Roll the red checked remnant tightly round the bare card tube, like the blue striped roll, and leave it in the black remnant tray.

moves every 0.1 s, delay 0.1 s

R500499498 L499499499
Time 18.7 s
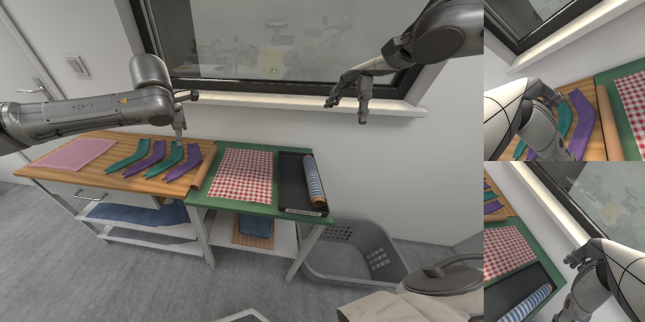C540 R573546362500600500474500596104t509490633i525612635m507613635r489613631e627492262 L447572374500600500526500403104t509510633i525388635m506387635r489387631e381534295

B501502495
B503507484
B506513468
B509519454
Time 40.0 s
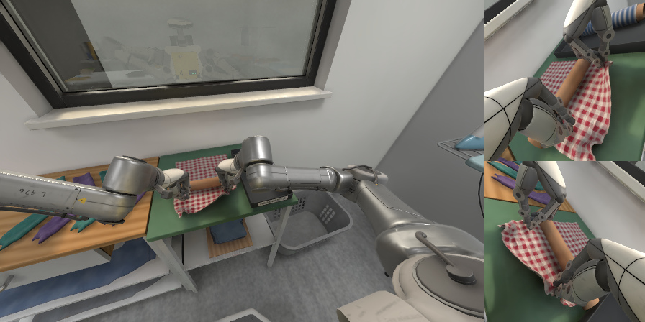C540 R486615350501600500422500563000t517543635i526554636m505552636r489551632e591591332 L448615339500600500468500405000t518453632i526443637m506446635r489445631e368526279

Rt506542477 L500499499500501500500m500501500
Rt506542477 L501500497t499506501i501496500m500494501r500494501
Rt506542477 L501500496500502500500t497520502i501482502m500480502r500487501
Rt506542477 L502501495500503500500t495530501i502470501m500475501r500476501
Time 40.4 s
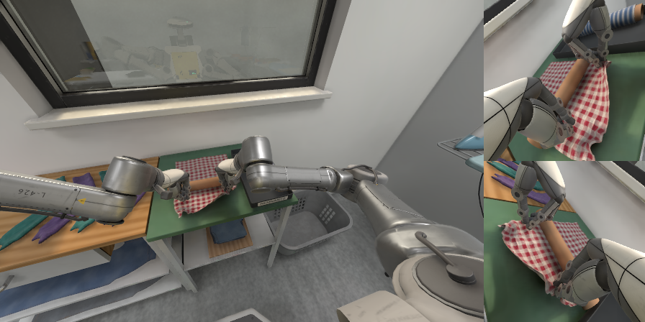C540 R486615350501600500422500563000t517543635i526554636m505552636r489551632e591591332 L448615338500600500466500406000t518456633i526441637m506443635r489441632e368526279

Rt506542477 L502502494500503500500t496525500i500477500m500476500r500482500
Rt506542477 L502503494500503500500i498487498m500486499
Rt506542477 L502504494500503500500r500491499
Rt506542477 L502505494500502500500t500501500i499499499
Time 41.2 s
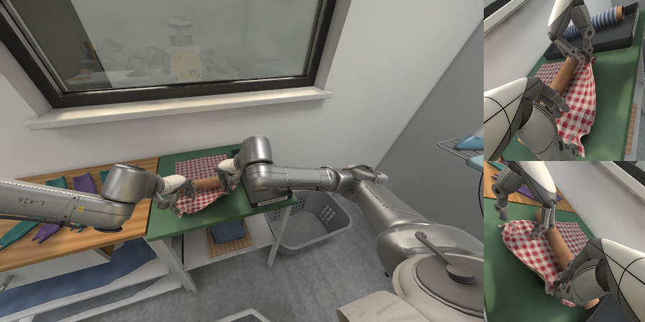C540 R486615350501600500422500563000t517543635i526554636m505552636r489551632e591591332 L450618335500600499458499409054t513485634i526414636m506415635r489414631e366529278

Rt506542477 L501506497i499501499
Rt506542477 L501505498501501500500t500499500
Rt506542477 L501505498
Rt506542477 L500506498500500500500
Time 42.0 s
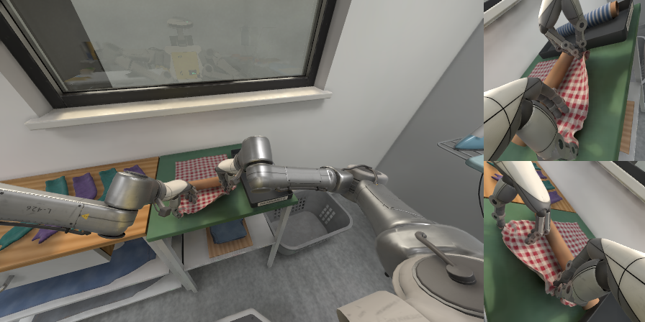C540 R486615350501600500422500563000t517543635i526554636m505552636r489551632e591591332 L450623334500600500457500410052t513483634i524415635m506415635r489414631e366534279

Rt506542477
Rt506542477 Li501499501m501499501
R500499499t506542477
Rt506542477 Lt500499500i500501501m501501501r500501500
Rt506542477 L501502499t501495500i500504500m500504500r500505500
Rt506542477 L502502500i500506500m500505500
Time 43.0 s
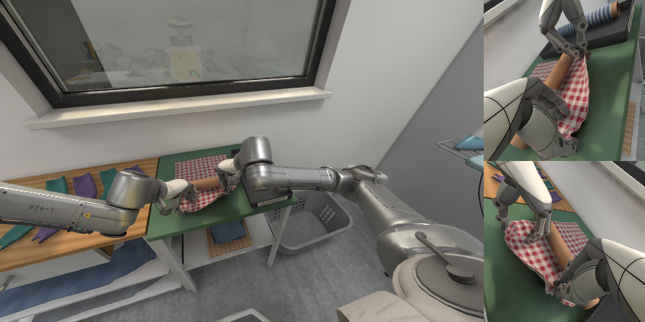C540 R486615350501600500422500563000t517543635i526554636m505552636r489551632e590591332 L451623335500600501457501410040t514478634i525422636m507421635r489421631e366534280

Rt506542477 L502502501t501496500i500506500m500505500r500505500
Rt506542477 L502502501t501496500i500507500m500505500r500505500
Rt506542477 L501502500t501496500i500507500m500505500r500505500
Rt506542477 L501502500t501496500i500507500m500505500r500505500e506498505
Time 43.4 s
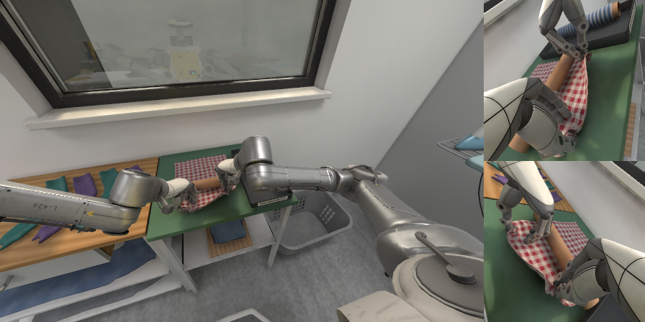C540 R486615350501600500422500563000t517543635i526554636m505552636r489551632e590591332 L451623336500600500457500410029t515473634i525428636m507428635r489427631e367534280

Rt506542477 L502502501t501496500i500507500m500506500r500505500
Rt506542477 Lt501496500i500507500m500506500r500505500
Rt506542477 L501502500t501496500i500507500m500506500r500505500
Rt506542477 L501502500t501495500i500507499m500506500r500505500
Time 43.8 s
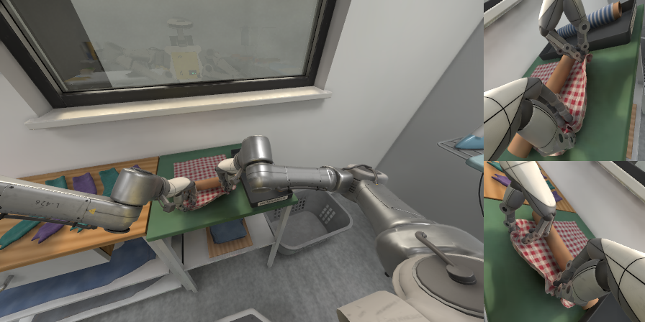C540 R486614350500600500422500563000t517543635i526554636m505552636r489551632e590591332 L452623337500600500457500410017t515468634i525436636m507435636r489434631e368533281

Rt506542477 L501502501t501495500i500507499m500506500r500505500
Rt506542477 L502502501t501495500i500507499m500506499r500505500
Rt506542477 L502502501t501495500m500505500r500505500
Rt506542477 L502502501t501495500i500505499m500505500r500505500
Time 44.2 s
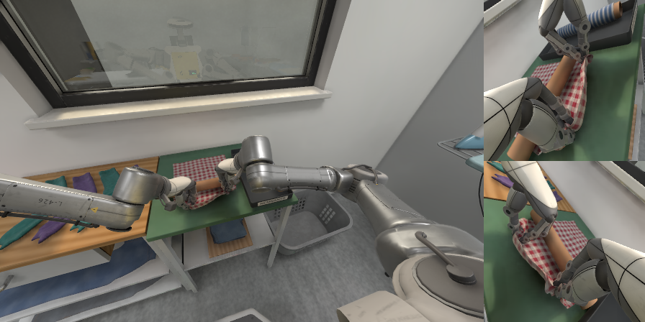C540 R486614350501600500422500563000t517543635i526554636m505552636r489551632e590591332 L452623337500600500457500410004t516463634i525444636m507442635r489440632e368533282

Rt506542477 L501502501t501493500m500506500r500506500
Rt506542477 L501502501t501492499r500506500
Rt506542477 L501502501t501491498i499503499m500503499
Rt506542477 L501501500t503474491i496512495m499508496
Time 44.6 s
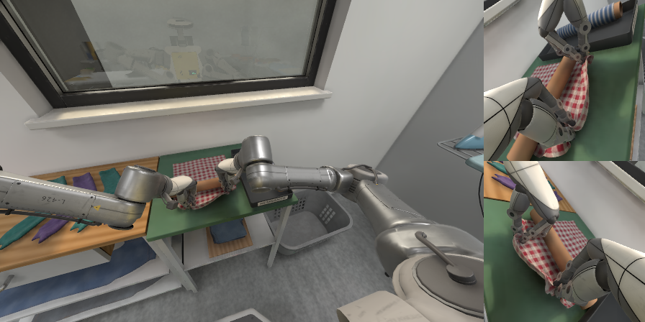C540 R486614350501600500422500563000t517543635i526554636m505552636r489551632e590591332 L453623338500600500457500410000t516462636i526447635m507447636r489447632e369532283

Rt506542477 L500497500t505461481i494520490m498512493
Rt506542477 L500492500t506456477i493523488m498514492
Rt506542477 L500486501t506456477
Rt506542477 L500482501t506457477
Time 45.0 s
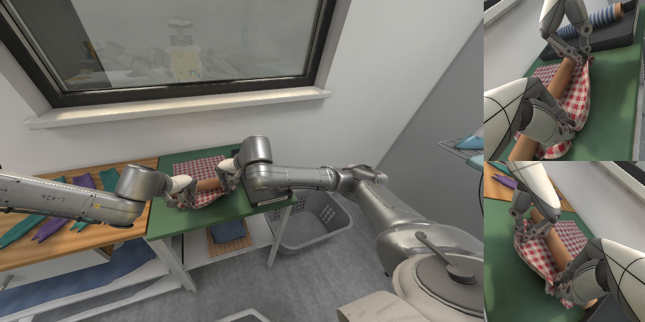C540 R486615350501600500422500563000t517543635i526554636m505552636r489551632e590591332 L453621338500600500457500410000t517461635i525447635m509447636r489449632e369531283

Rt506542477 L500483502t506456477
Rt506542477 L500487502t506456477
Rt506542477 Lt506456477
Rt506542477 L500497499t506457477
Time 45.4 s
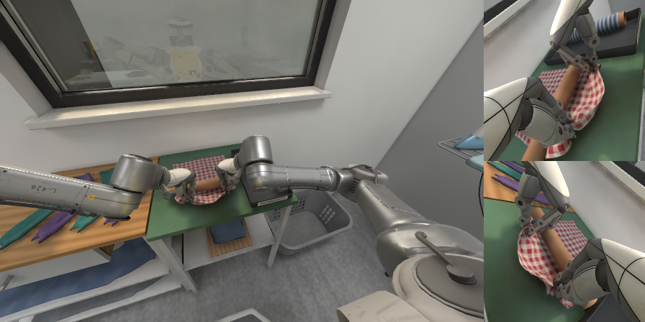C540 R486614350501600500422500563000t517543635i526554636m505552636r489551632e590591332 L453615340500600500457500410000t517460635i525448635m508447636r489449632e370525282

Rt506542477 L499499499t506457477
Rt506542477 Lt506457477
Rt506542477 Lt506457477
Rt506542477 L500499499t506457477
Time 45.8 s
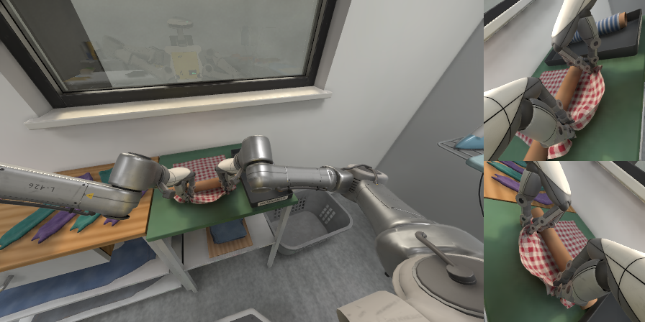C540 R486614350501600500422500563000t517543635i526554636m505552636r489551632e590591332 L453614340500600500457500410000t517460635i525448635m508447636r489449632e370525281

R499494505498502500500t506542477 L498494500499493500500t506457477
R496487512495504499500t506542477 L494487502497485499500t506457477e506487501
R493485519493508498500t506542477 L492486510495482499500t506457477
R492489524492512497500t506542477 L491490520493482499500t506457477
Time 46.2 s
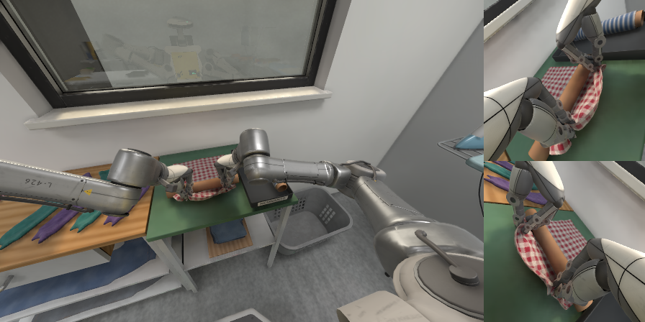C540 R485611353501600495425504566000t517543635i526554636m505552636r489551632e589588334 L451611341501600497470497405000t517460635i525448635m508447636r489449632e370523281

R491495528492513496500t506542477 L490495528492483499500t506457477
R490499530492513495500t506542477 L490499531491483499500t506457477
R490504530493514494500t506542477 L490504530490483500500t506457477
R490507529493514494500t506542477 L490507529490484501500t506457477e526494521
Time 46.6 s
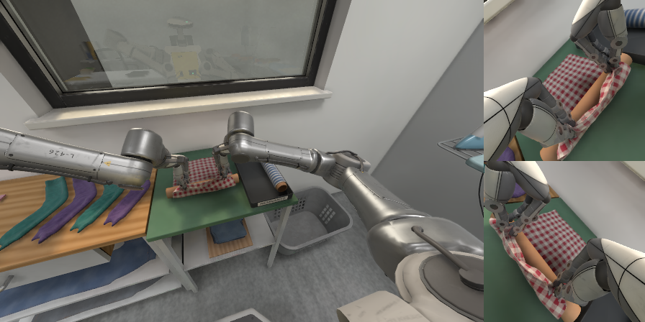C540 R481610365506598481440519578000t517543635i526554636m505552636r489551632e579583339 L447610352506599484496484401000t517460635i526447635m508447636r489449632e377517285

R491510525494509496500t506542477 L491509525490488500500t506457477e524499520
R493511520494503497500t506542477m500487493 L493511520491493499500t506457477e518505517
R496509513t504533483i495482491m501493495r500504500 L496509513495497499500t504466483i495516492m498508494r500495500e511508512
R498506507t500509494i498501498m501509499r500512501 L497507507t501489494i499498499m499493499r500485501e506507507
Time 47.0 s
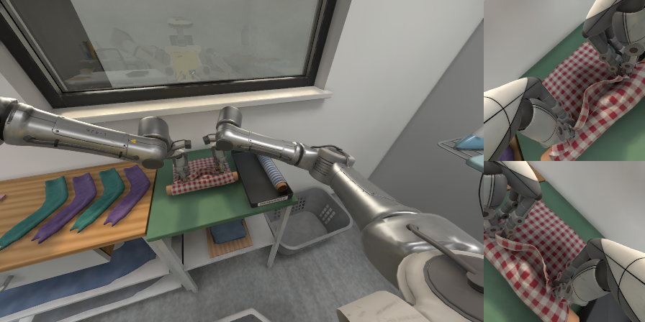C540 R477615375510595470450531581000t517543635i526554636m506552636r489551632e568581342 L443614362510595471510470405000t517459635i526447635m508447636r489449632e386516293

R499506506504500501500t498487499i500516499m500518499r500520500 L497509505504500502500t498511499i501482500m499483499r500480501
R499507509509500503500t497481500i500518499 L496510507509500504500t497517500i500481500r500482500
R499509513512500504500t496478501i500518499m500516500r500509499 L493512510512500504500t496521502i499480499m500484500r500489499
R499511517513500504500t498490500i500508500m500508500r500506500 L490513513513500504500t497515501i499492500m500492500
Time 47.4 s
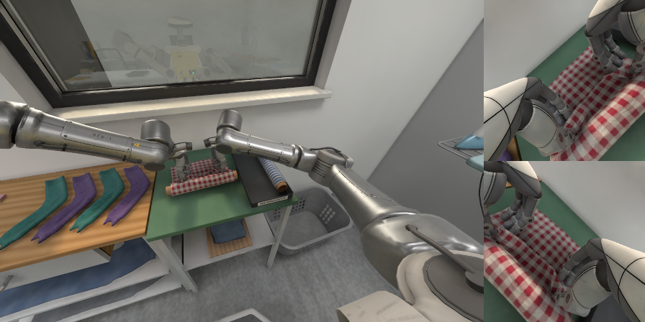C540 R477618379507597478449523583023t515531634i525571635m507569635r489571632e568583341 L442618366507597478511477403023t515469634i526429636m507431635r489428632e387518295

R499507520511500504500t500498500i500501500r500504500 L487508515511500503500m500496500
R500501522507500503500i500499501 L487501516507500502500t500499500i500502500
R500488519500501500500 L489488514500500500500t501495500
R500475513493501498500 L492475510494500498500e512479502
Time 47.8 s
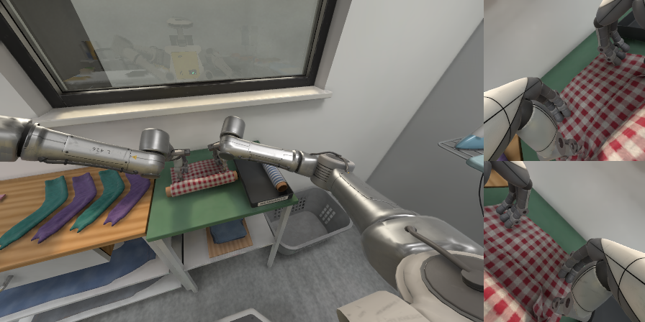C540 R476620389503599490449510585033t515526634i525575635m507575635r489575631e570586340 L436620374503599489512489401036t514477634i525425635m507424635r489425631e384524294

R501469499492500497500 L498469500493500497500e512472498
R502470485493500498500i500498500r500499500 L505470488494500498500m500501500r500501500
R503477474494500498500t501503501i500495500m500496501r500495500e501486504 L509477478494500498500t501496500i500503500m500504500r500505500
R503484469494500498500i500494500r500495500 L510485473494500498500t501495500i500504500m500505500
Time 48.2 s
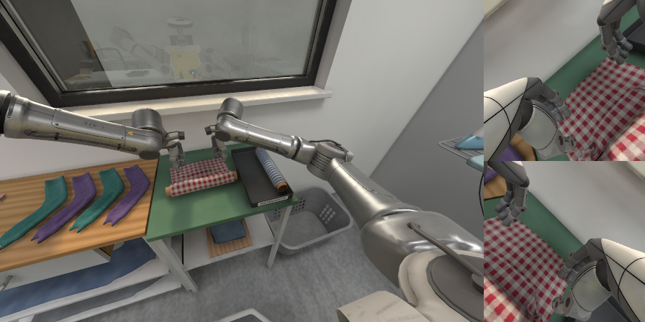C540 R477608386506598479450521584032t515526634i525574636m507575635r489575631e566578343 L436608372507598480512479403032t515474634i525425635m507425635r489425631e387514293

R502492471494500498500t501504500i500495500m500495500r500495500 L509492475494501498500i500504500m500505500r500505500
R501497478494499498500i500498499m500499499 L507496481494501499500t501497500i500504500m500504500
R501499487t501511497i500494498m500497498 L504498489495500499500t500494499m500502500
R501499495498500499500t500502500i501500500m500498500 L502499495t500501500i500499500
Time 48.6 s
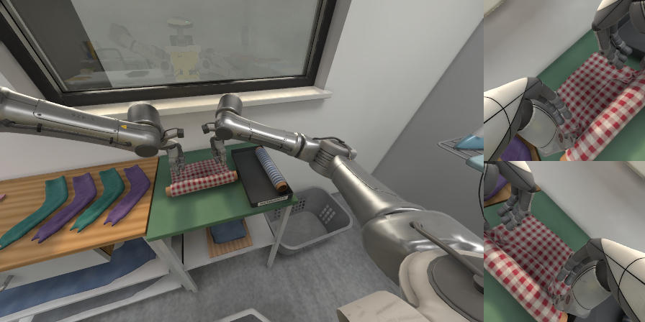C540 R478605376509595472450529582022t515531634i525568635m507571635r489569631e568575344 L440605363510595472510471405021t515468634i525431635m507431635r489431631e386509290

Rt500502499i500499500m500500501 Lt500499500i500501500m500501500
Rt500509498i499495499m500497500 Lt501491498i499506499m500503499
Rt499498500i500501500m500501500 Lt500500501i500501500m499500500
R500503497t500504499i500498499m500498499 L500504497m500499500
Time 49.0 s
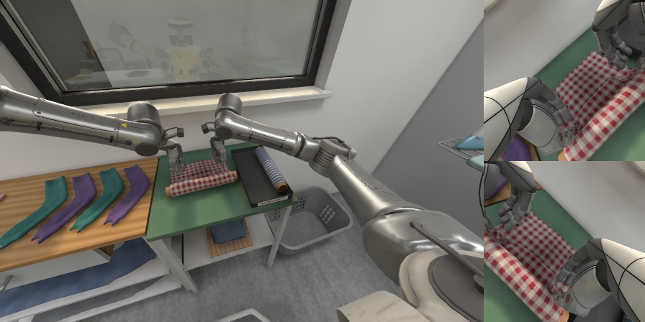C540 R478605375510595471451530581011t517539632i524564634m507568635r489569631e568575344 L440605362510595471511470405013t516463633i524434635m507433635r489431631e386509289

R499509495500499500500t499494502i501504501m500500501 L500509495t499505501
R499515495i500503501 L500515494500499500500
R499519495500499500500 L500519494e501510506
R500518497 L501518495
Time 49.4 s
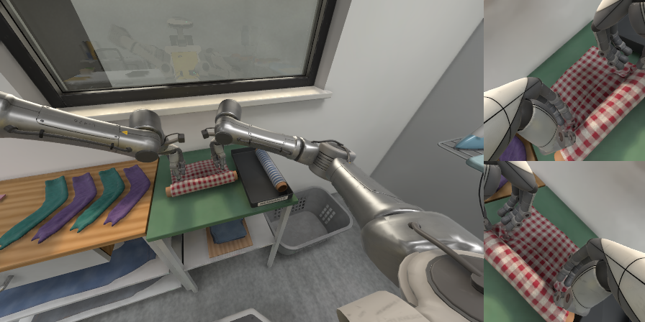C540 R477610374510595471450531581018t516534634i525568635m507568636r489569631e568577343 L440610361510595471511469405019t516467634i525431635m507432635r489431631e386511290

R501513498 L501513497
R502506495 L502507495501499500500
R503501490 L503501490
R505501485500499500500 L505501485500500500500
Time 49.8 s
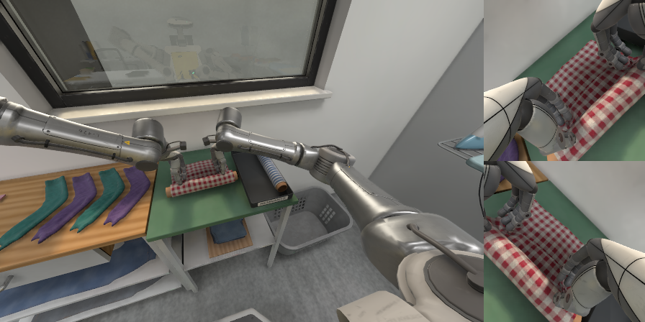C540 R478615372510595471449530581019t516533634i525568635m507568636r489569631e569581342 L440615359510595471512470405020t515468634i525431635m507432635r489431631e385514291

R506501482 L506501482
R507499482500500500500 L506499482
R507495482 L506495482t500498500
R507493482 L507494482
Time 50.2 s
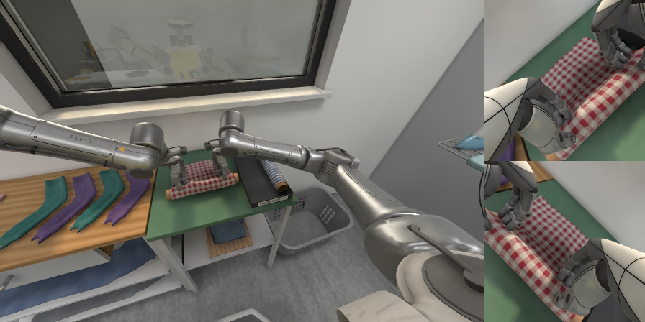C540 R480614365510595471449530580019t516533634i525568635m507568636r489569631e572582341 L443614352510595471512470405020t516468634i525431635m507432635r489431631e383513289

R506493481 L507494481t500499500e499494496
R506495482 L506495482t500501500e500494497
R506497483m500501500 L506497483t500501500
R505498486 L505498485
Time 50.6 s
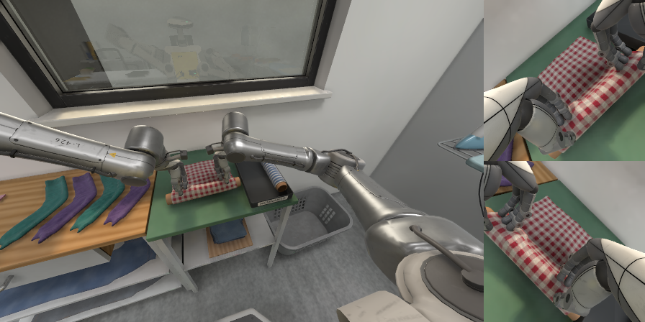C540 R483612358510595471449530581019t516533634i525568635m507568636r489569631e575583340 L445612345510595471512470405019t516467634i525431635m507432635r489431631e382511287

R504499489 L504498488
R503495493 L502495493i500500501
R501489497t500499500i500501500m499503500r500501500 L501490497t500501500i500499501m500498501r500499500
R497487502501500500500t499496500i500505500m499505500r500505500 L501488503501500500500t499505500i500496500m500495500r500495500
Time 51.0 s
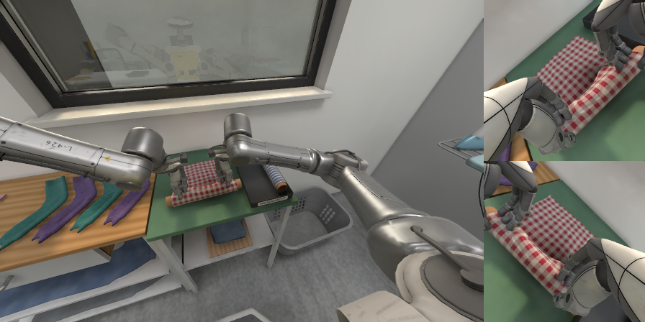C540 R484611354510595471449530580019t516533634i525568635m507568635r489569631e577583339 L447611341510595471512470405020t516467634i525431636m507432635r489431631e381510285

R493489506502500501500t499492500i500508500m500508500r500508500 L501489509502500501500t499508500i500492500m500492500r500492500
R490493510503500501500t498490500i500510500m500509500r500510500 L501493513503500501500t498510500i500490500m500490500r500490500
R489496511503500501500t498489500i500510500m500510500r500511500 L501496515503500501500t498510500i500489500m500489500r500489500
R493498508503500501500t499492500i500508500m500508500 L500498511502500501500
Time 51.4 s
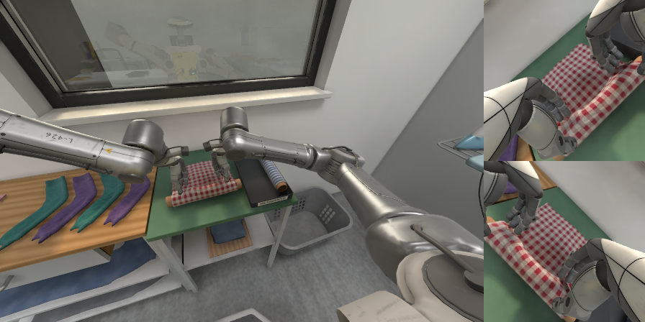C540 R481607358510596474449527581038t514524634i525578635m506578635r489578632e574580341 L447607345509596474512473404038t514477634i525422636m507422635r489421631e382508285

Lt499504500
hold
L501499498501500500500
R500499499
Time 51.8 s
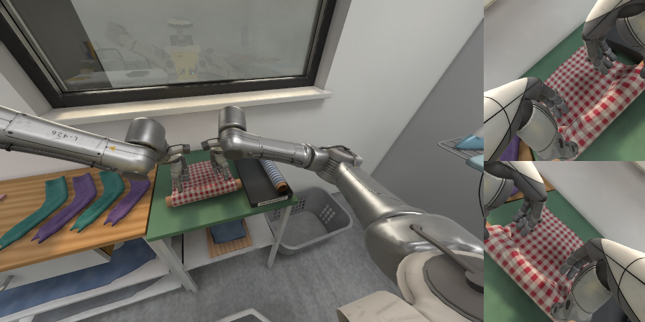C540 R480607359509597476448525582050t513518634i525584635m506584635r489584632e573580341 L447607347509597475512474404049t513482635i525416636m507416635r489416631e383508286

hold
R500500499 L500500499
R501506497 L501506498
R502513495501500501500 L502513496501500501500e501509506
R502517494 L502518494502500501500e501512507
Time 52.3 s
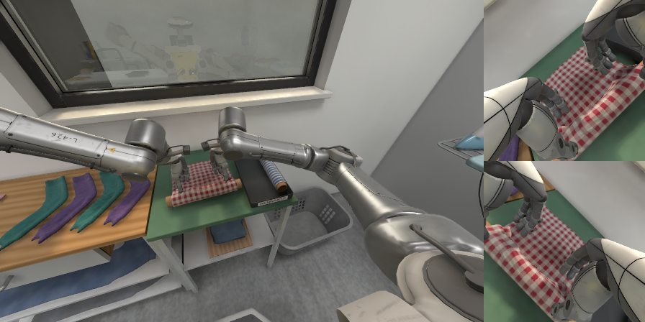C540 R480608359509597476448525582050t513518634i525584635m506584635r489584632e573581341 L447608347509597476512475404049t513482635i525416636m507416635r489416631e383509287

R502518494502500501500 L502518494
R502518494 L502518494502500500500
R502518494502501500500t500503500i500499500m500499500r500499500 L502518495t501497500i500502500m500501500r500501500
R502515495t501506500i500496500m500495500r500495500 L502516496502500501500t501493500i500505500m500504500r500505500
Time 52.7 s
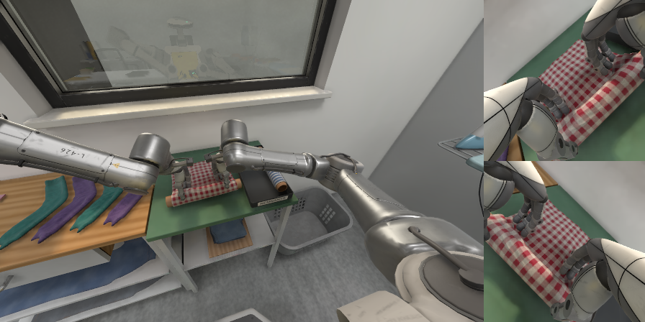C540 R481616357508597478448523582050t513518634i525584635m506584635r489584632e576586338 L448616345508597478512478403050t513482635i525416636m507416635r489416631e382514289

R501511496501500501500t501506500i500495500 L501511497i500505500m500505500
R501506498i500495500m500495500r500495500 L501506497501500500500i500505500m500505500r500505500
R501502499i500495500m500496500r500497500 Lt500498499i500502499m499500500r500505500
Ri500499500m500499500r500496500 Lt501492498i500506499m500501500r500506500
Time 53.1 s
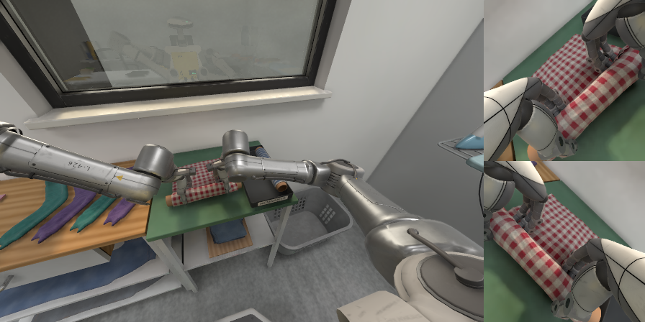C540 R481621356507598480448521583042t514522634i525581635m506579635r489579632e577590337 L448621344507598480513479403041t514478635i525419636m507421635r489420631e382519291

Rt501509498i500496499m500499499r500496500 Lt501486497i499509498m500503499
Rt501515497i499492499m500497499 Lt501484497i499510499
Rt501516497i499491499m500496499 Lt501484497
Rt501515497 Lt501485497
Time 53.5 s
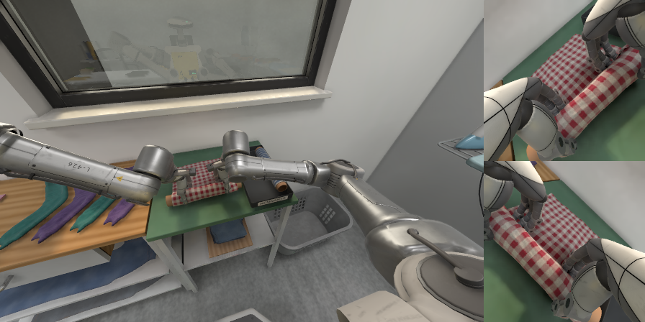C540 R481621356507598480449521583040t514523634i525581635m506578635r489575632e577590337 L448621344507598480513480403039t514476634i525420635m506422635r489425632e381519291

Rt501515497 Lt501485497
Rt501515497 L500499499t501485497
R500496499497500499500t501515497 L500496499496501499500t501485497
R500491499492500497500t501515497 L500492499492501497500t501485497
R502490495488500496500t501515497 L502490494488500496500t501485497
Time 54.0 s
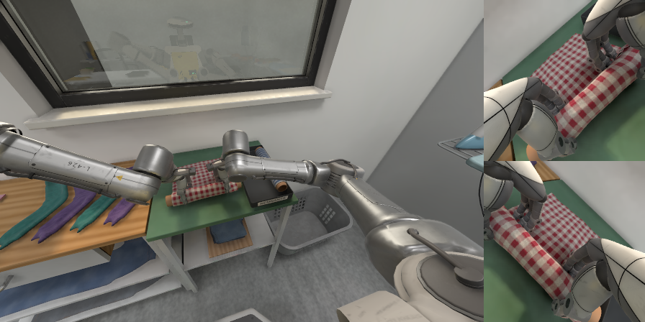C540 R481621356507597478449523583040t514523634i525581636m506578635r489574632e577589337 L448621344508597478512477403039t514476634i525419636m506422635r489425632e382518291

R505491488485500495500t501515497r500499500 L505490488485500495500t501485497e513480502
R508494483484500494500t501515497 L507494485484501495500t501485497i499511498
R508497482485500494500t501515497e498488505 L508498483485501495500t501485497
R506503487492500497500t501515497i500490498e504488504 L506503487t501485497m500503499
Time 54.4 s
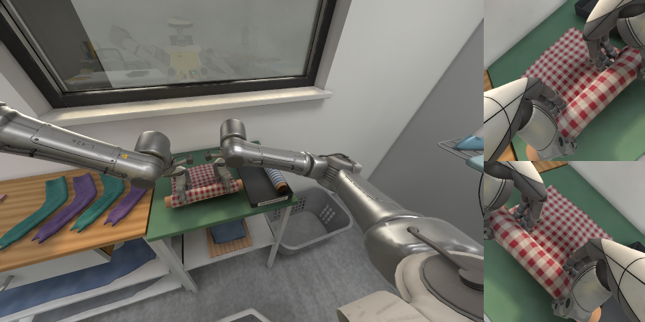C540 R483618350514590458452543576040t514524634i524582636m506578635r489574632e574586339 L450618339514590458510457410039t514475634i525419636m506421635r489425632e386512291

R503506493502500501500t501515497e509493500 L503506493502501501500t501485497e503501502
R502506495510500504500t501515497e511500497 L501507495511501504500t501485497
R502505494515500505500t501515497 L502505494516500505500t501485497
R502503494517500506500t501515497 L502503493517500505500t501485497
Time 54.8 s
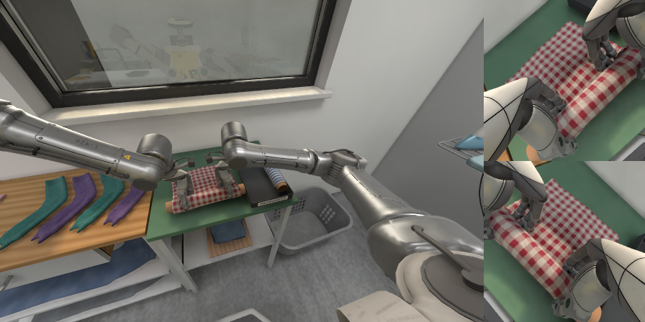C540 R485620347514590458452544576040t514524634i525581636m506578635r489574632e577582339 L452620336514590458509457410039t514476634i525420636m506422635r489425632e387511291

R501502495516499506500t501515497 L501502494516500505500t501485497
R501501497510499504500t501511498i499493499m500497499r500502500 L501501496510500503500t501489498i500508499m500501500r500499500
Rt500502500i500498500m500502500r500506500 L501501498t500498499i500502499m500498500r500495500
R500499499t499495500i500502500m500506500r500510500 Lt499506500i500497500m500494501r500491500
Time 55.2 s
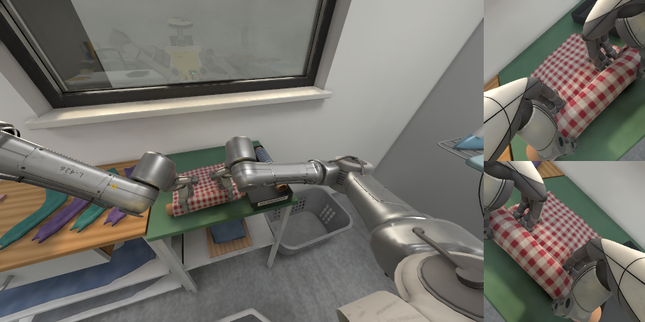C540 R485621346507597478449523583040t514524634i525581636m506578635r489574632e582586337 L452621335507597478512477403039t514476634i525420636m506422635r489425632e383516291

R500499499500500500500t499493500i500503500m500506500r500509500 Lt499508500i500496499r500492499
Rt499493500i500503500 Lt499508500i500495500m500496500
Rt499497500 Lt499504500m500497500r500498500
L500500499501500500500t500501500i500499500m500497500
